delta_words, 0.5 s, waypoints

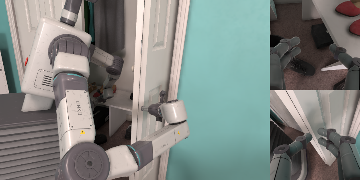R 87 407 798, -30 44 85, 95 22 22, 10, tips 0 -14 146, 12 13 147, -12 13 147. L -305 730 1551, -51 61 61, 70 -12 70, 60, tips 0 39 145, 12 -38 147, -12 -38 147. Camera 1153, 2 36 93, 100 -5 0

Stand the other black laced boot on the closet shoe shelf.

R open 1t500499500i500500500m500500500 L left 55 down 29 near 33 tipnear 9 ccw 12 open 1t500500500i500500500m500500500
